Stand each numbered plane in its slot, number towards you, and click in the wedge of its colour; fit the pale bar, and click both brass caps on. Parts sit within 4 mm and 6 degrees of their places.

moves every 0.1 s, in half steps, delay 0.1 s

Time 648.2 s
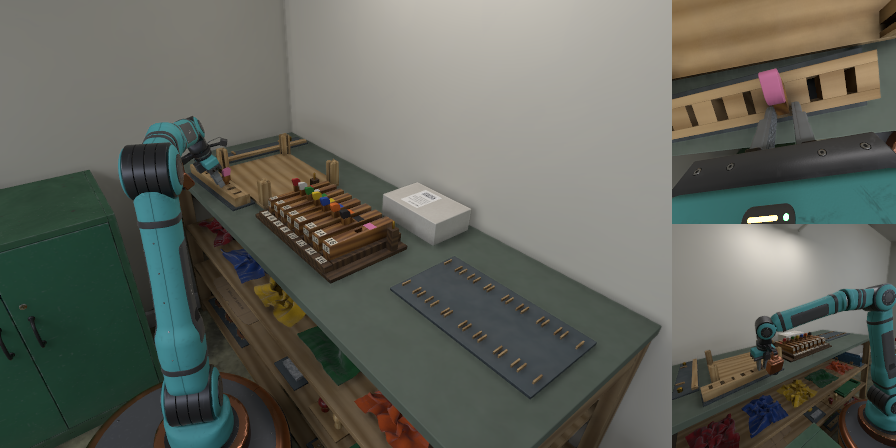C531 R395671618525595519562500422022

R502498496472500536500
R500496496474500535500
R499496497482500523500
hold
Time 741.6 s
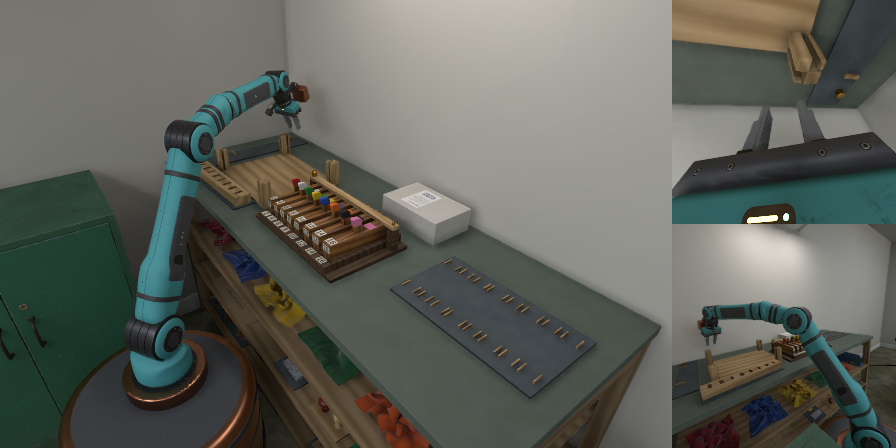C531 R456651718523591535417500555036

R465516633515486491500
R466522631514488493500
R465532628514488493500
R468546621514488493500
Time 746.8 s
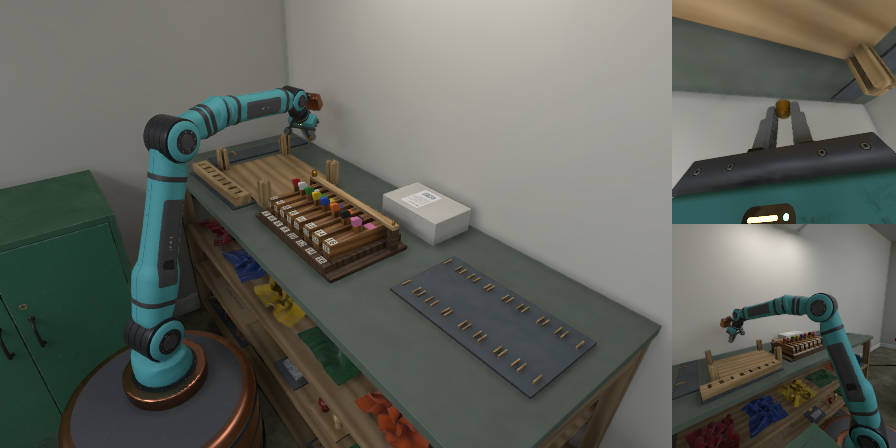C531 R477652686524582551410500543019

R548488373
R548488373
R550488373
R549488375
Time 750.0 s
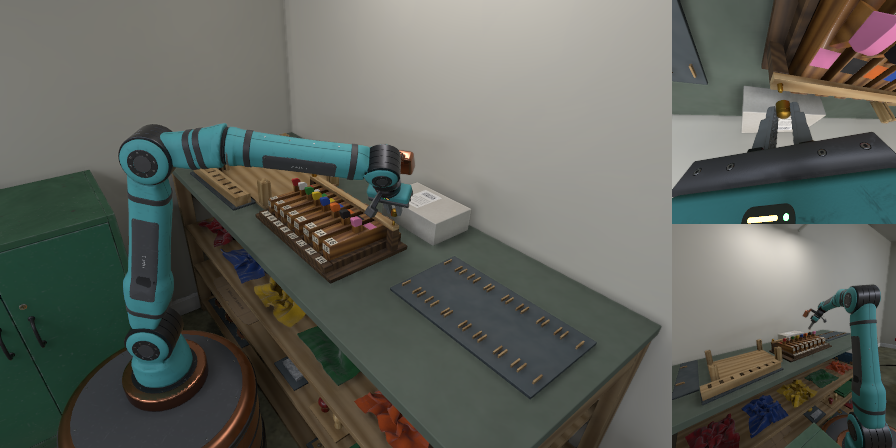C531 R544649525523583551409500542019

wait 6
R497510497
R495522496
R495524496
R496518498
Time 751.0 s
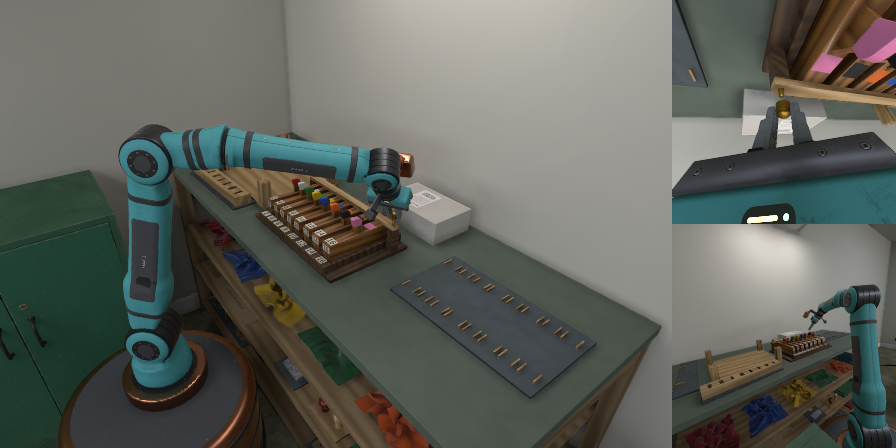C531 R544652525523583551409500542019

R498512499
R498510499
R499510497
R497510497
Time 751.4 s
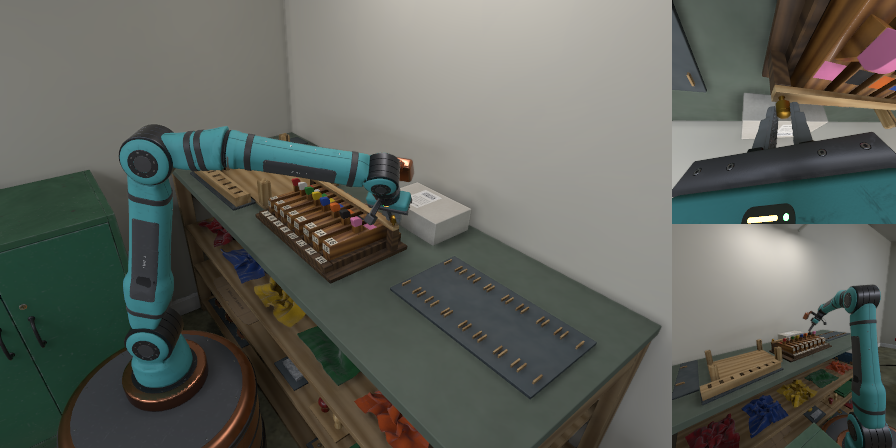C531 R543655525523583551409500542019

R497510497
R496508498
hold
hold
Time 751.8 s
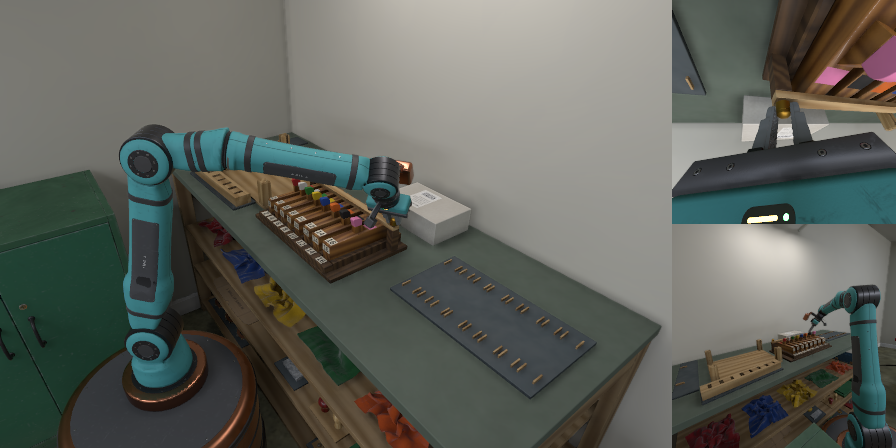C531 R543657525524582551409500542019

R498500499499500502510
R498500499499500502507
hold
hold
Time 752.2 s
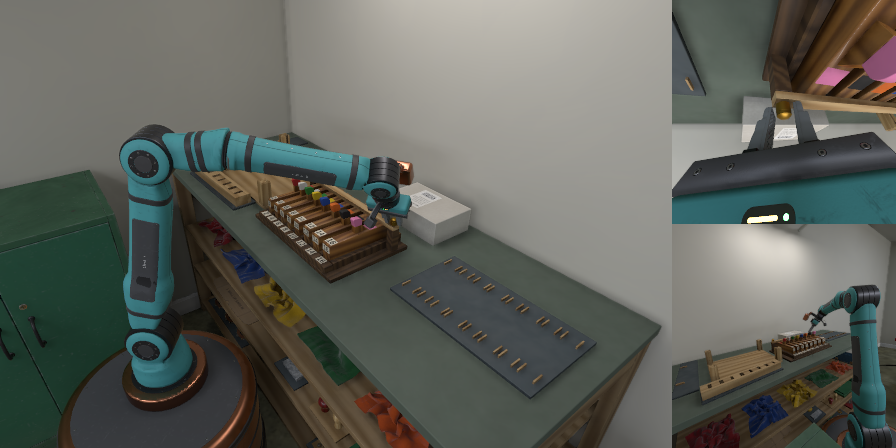C531 R543657525523583551409500542026

hold
R497496497495500502500
R497494497490500504500
R497492497482500507500
R499490497474500511500
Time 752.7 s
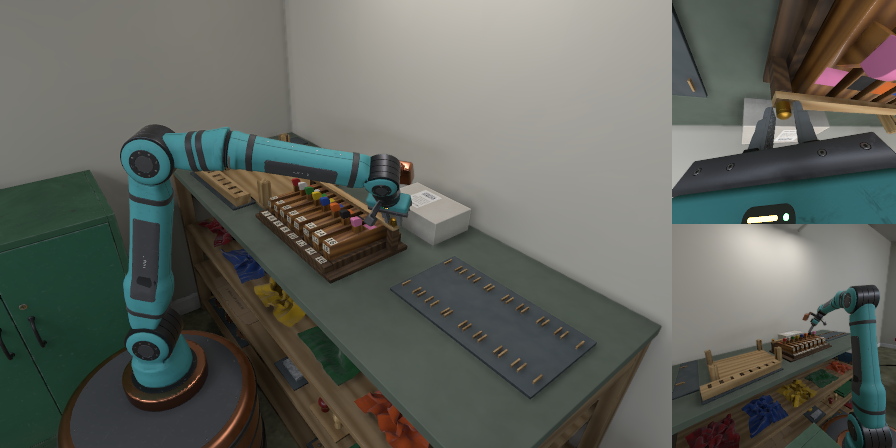C531 R543657524522585548409500542026

R499488497467500516500
R497488497462500518500
R497486497459500520500
R495484496457500519500
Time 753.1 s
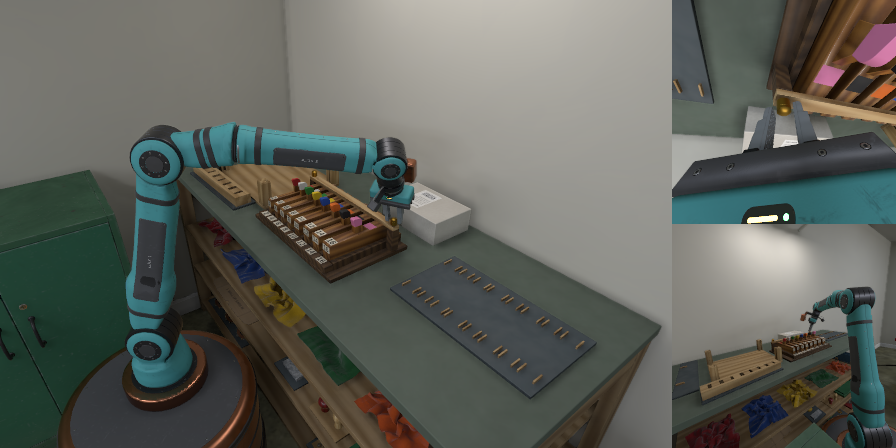C531 R543655524513595530409499542026

R497484497460500518500
R498484495465500516500
R497486497473500512500
R497490497481500509500
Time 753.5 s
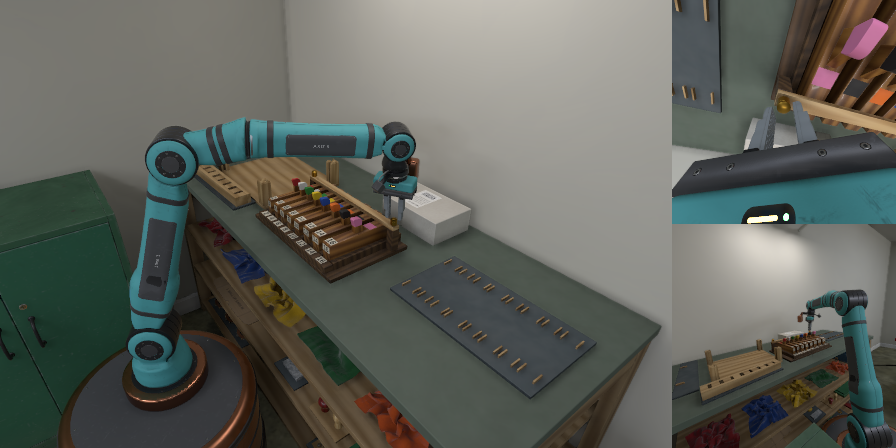C531 R543653524503600507409500542026

hold
hold
hold
R496496498500500500474
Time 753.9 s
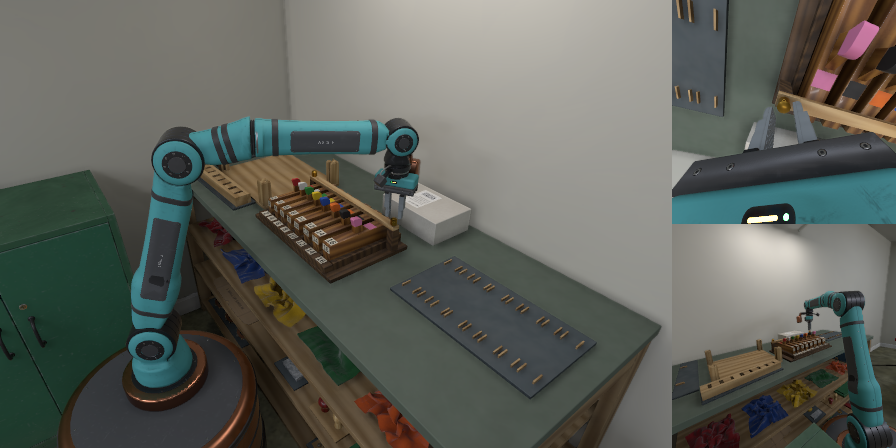C531 R543652524500600500409500542026

hold
hold
R499498497
R499500497
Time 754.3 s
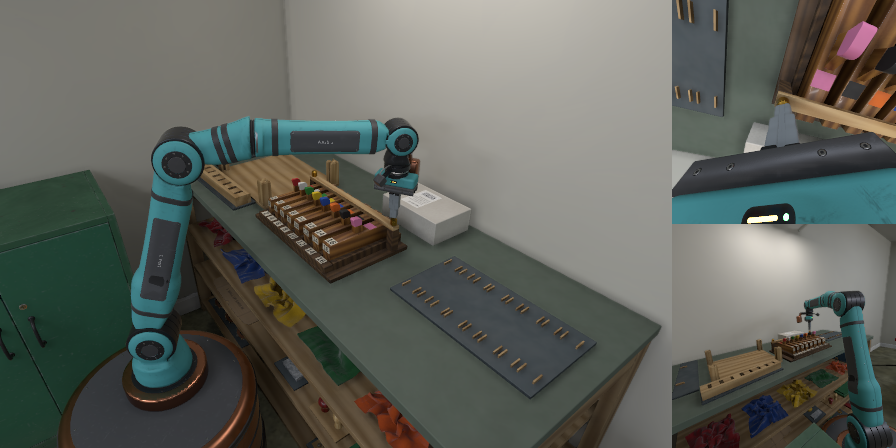C531 R543652524500600500409500542000

R499508497
R498516499
R498522499
R498524499
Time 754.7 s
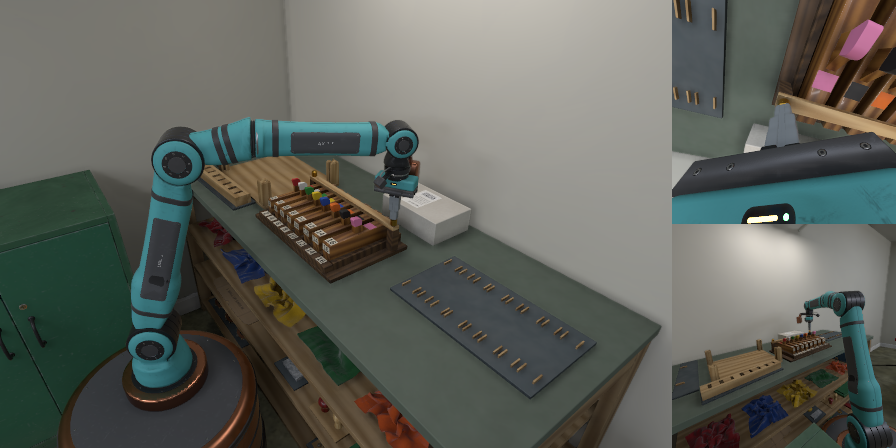C531 R543654524500600500409500542000

R498530499
R498534499
hold
hold
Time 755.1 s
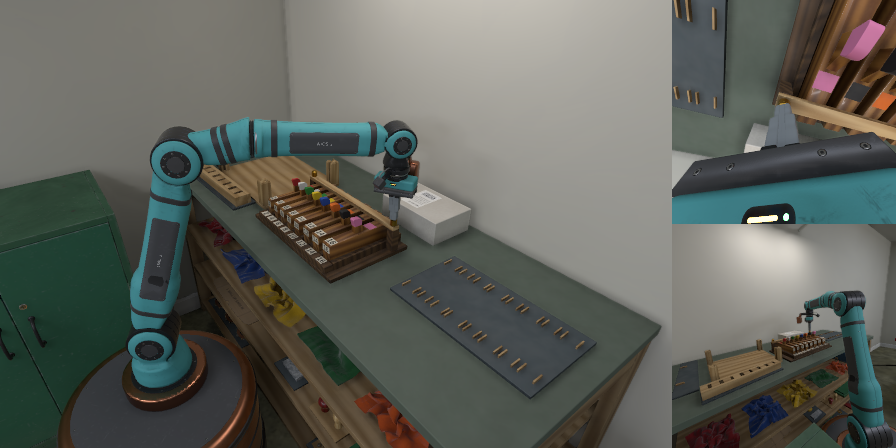C531 R543654524501600500409501542000

R498516499
R496494498
R486460498
R466424498500500500540
R429406498501500498540
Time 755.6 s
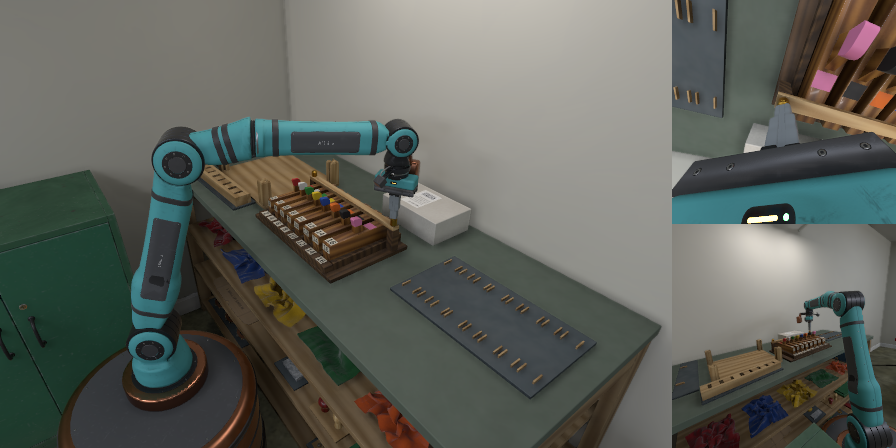C531 R542651524500600500409500542000

R399416498501500498540
R378436500500500500540
R369448501500500500540
R367454500499500502540
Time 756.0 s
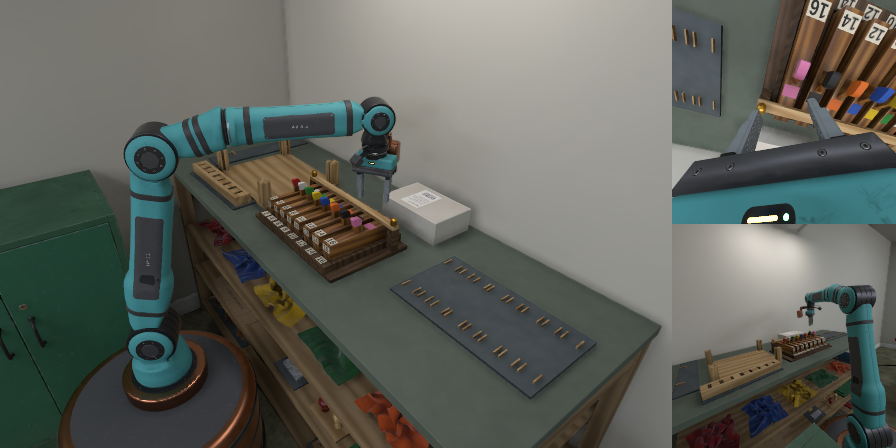C531 R525638524501600500409501542074

R366454497502500501527
R368454498
R374456499
R398464500
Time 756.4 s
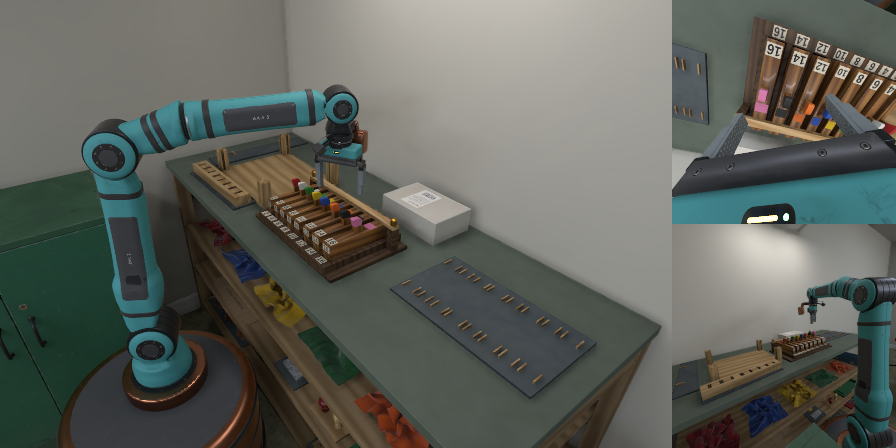C531 R505631524501600500409500542110

R428474500499500502500
R461486499
hold
hold
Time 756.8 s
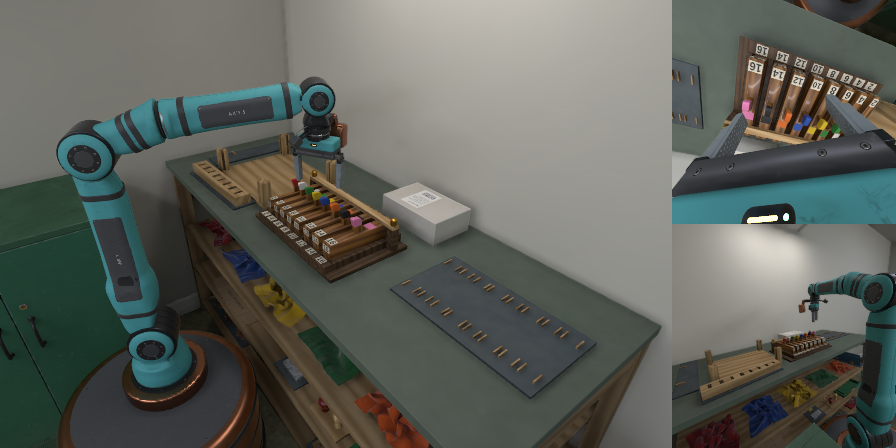C531 R490626524500600500409500542110

hold
hold
hold
hold
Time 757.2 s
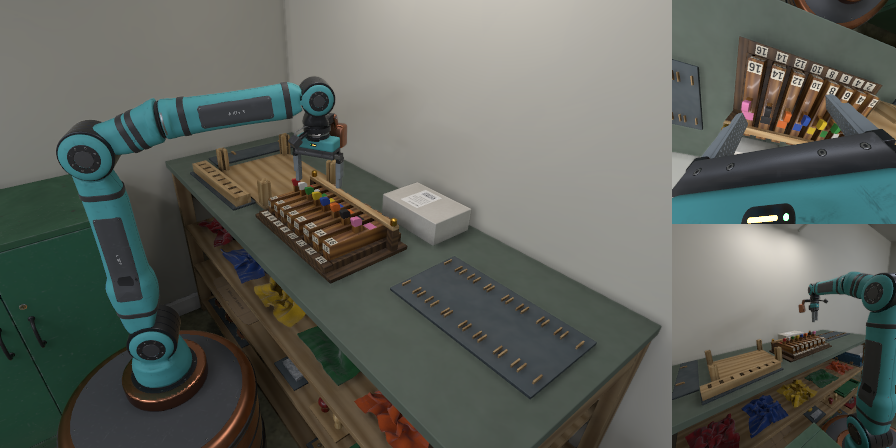C531 R490626524500600500409500542110

hold
hold
hold
hold
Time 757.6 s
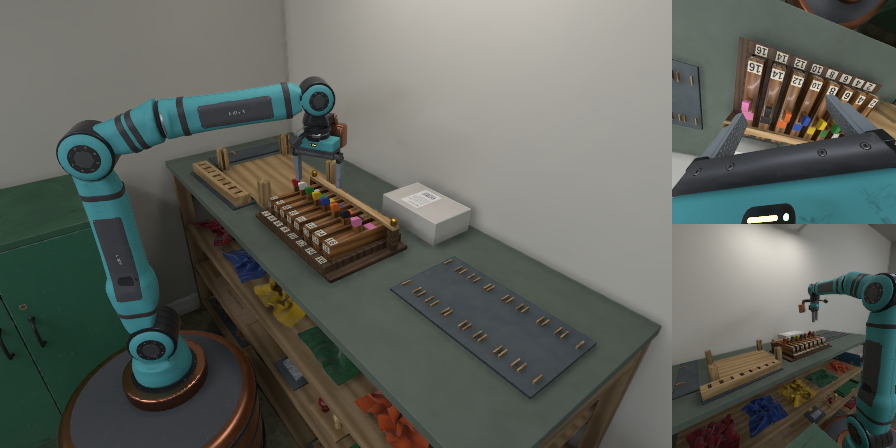C531 R490626524500600500409500542110

done
